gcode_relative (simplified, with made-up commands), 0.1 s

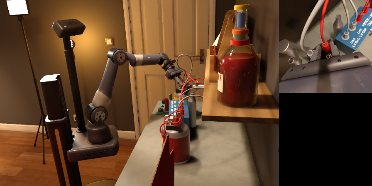R 626 67 231, 43 -63 -64, -82 -57 0, 33. Base. Camera 171 -1407 733, 11 94 -34, 99 -14 -8

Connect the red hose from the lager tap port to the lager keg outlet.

G91 G1 X-6.6 Y9.5 Z8.4
